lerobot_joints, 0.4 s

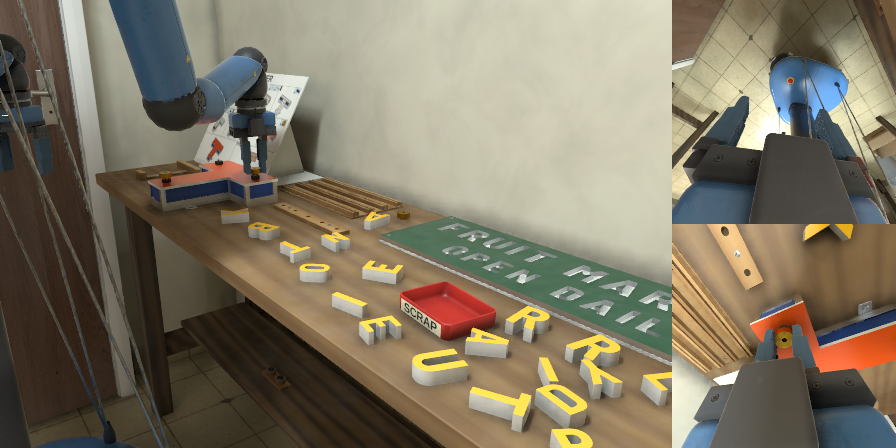R joints -9 13 91 0 -105 143, 510 -147 76, -1 -1 -100, -72 69 0, 24. L joints 6 -33 139 0 -106 -1, 229 231 106, 0 -1 -100, 10 -99 1, 92. Torso joints 743. Base. Camera -564 -828 360, 87 39 -32, 41 -91 -1
{"right_j1.pos": -9.3, "right_j2.pos": 13.4, "right_j3.pos": 90.8, "right_j4.pos": -0.4, "right_j5.pos": -104.7, "right_j6.pos": 142.8, "right_grip.pos": 25, "left_j1.pos": 6.5, "left_j2.pos": -32.8, "left_j3.pos": 138.9, "left_j4.pos": 0.3, "left_j5.pos": -106.1, "left_j6.pos": -0.6, "left_grip.pos": 98, "t1.pos": 742.6, "forward.pos": 0.0, "left.pos": 0.0, "turn_left.pos": 0.0}

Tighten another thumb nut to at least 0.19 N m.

{"right_j1.pos": -9.5, "right_j2.pos": 13.5, "right_j3.pos": 90.5, "right_j4.pos": -0.5, "right_j5.pos": -104.5, "right_j6.pos": 135.5, "right_grip.pos": 41, "left_j1.pos": 6.5, "left_j2.pos": -32.8, "left_j3.pos": 138.9, "left_j4.pos": 0.3, "left_j5.pos": -106.0, "left_j6.pos": -0.6, "left_grip.pos": 98, "t1.pos": 742.7, "forward.pos": 0.0, "left.pos": -0.1, "turn_left.pos": 0.0}
